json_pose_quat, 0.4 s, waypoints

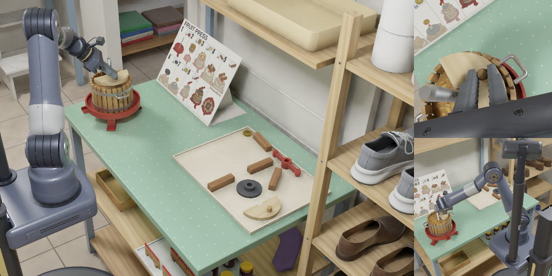R 445 324 1061, 65 -25 -72, -37 -93 -1, 15. Base. Camera -313 -1351 2093, 47 66 -59, 82 -57 2
{"arm": {"position": [0.445, 0.324, 1.061], "rotation": [0.068, 0.910, -0.177, 0.368], "gripper": 0.015}, "base": [0.000, 0.000, 0.000]}

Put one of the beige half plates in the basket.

{"arm": {"position": [0.444, 0.323, 1.055], "rotation": [0.076, 0.907, -0.179, 0.374], "gripper": 0.000}}
